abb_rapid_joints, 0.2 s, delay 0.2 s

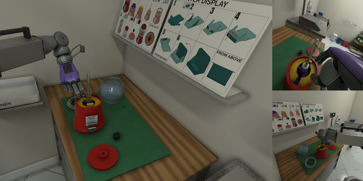R joints -6 90 146 -35 -102 132, 670 -58 210, 24 -11 -97, -57 -82 -5, 40, tips 15 20 122, 23 75 123, 7 75 123, -8 31 78, -18 32 70. Torso joints 706. Base. Camera 203 -587 646, 76 40 -51, 53 -84 12
MoveAbsJ [-5.7,90.0,146.0,-34.9,-102.1,132.0], vmax, fine, tool0;
g_MoveTo 40.2;
Set_thumb [14.6,19.9,121.6];
Set_index [23.4,75.5,122.9];
Set_middle [6.7,74.9,123.2];
Set_ring [-8.5,31.2,78.1];
Set_little [-18.0,32.3,69.9];
Set_torso [706.1];
Set_base [0.0,0.0,0.0];

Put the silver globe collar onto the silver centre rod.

g_MoveTo 63.1;
Set_thumb [15.5,-8.4,122.7];
Set_index [17.2,102.6,119.5];
Set_middle [5.9,39.8,94.1];
Set_ring [-8.5,31.1,77.4];
Set_little [-17.6,32.9,70.0];
Set_base [-0.1,-0.1,0.0];
